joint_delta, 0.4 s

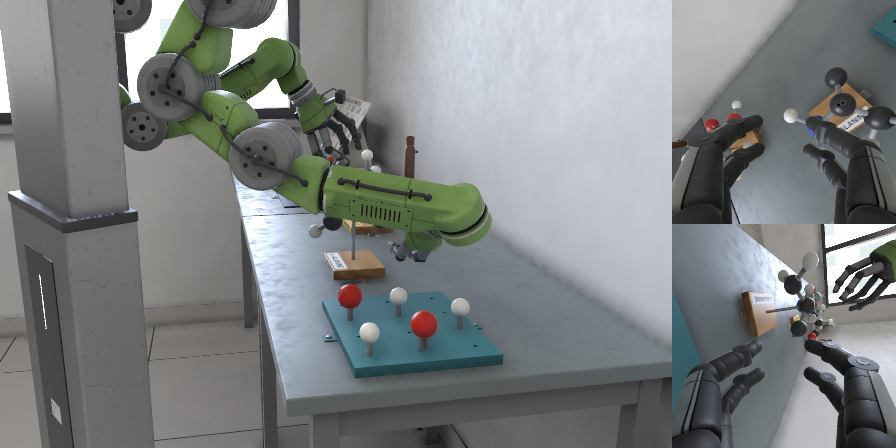R joints 52 -33 74 41 123 -145 -41, 395 -258 123, 41 85 -34, 29 23 93, 46, tips 18 -31 147, 18 31 147, -18 31 146, -18 -32 146. L joints -25 -42 81 82 33 -104 74, 485 8 221, 52 -25 -82, -84 -34 -43, 47, tips 18 31 146, 18 -31 146, -18 -31 146, -18 31 146. Torso joints 743. Base. Camera -464 -1068 444, 63 73 -26, 76 -65 0

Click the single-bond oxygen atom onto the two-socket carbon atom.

R682295521786456438228501t500500500i500500500m500500500r500500500 L500500500500500500500501t500501500i500500500m500500500r500500500 B500500500
